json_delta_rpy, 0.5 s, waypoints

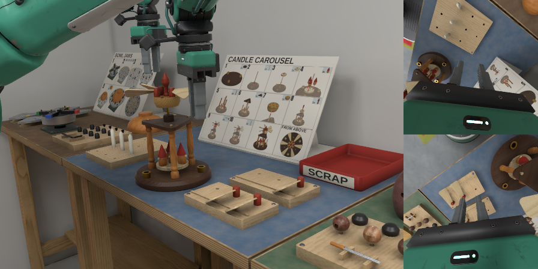R 501 -196 197, 0 1 -100, 35 93 1, 22. L 652 207 252, 0 0 -100, 94 35 0, 32. Base. Camera -12 -865 362, 59 77 -24, 78 -62 -6

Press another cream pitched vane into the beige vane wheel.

{"right": {"position": {"x": 31.5, "y": -58.3, "z": -111.6}, "rotation": {"roll": -0.5, "pitch": -0.4, "yaw": 19.8}}, "left": {"position": {"x": 0.1, "y": 0.2, "z": -0.1}}}
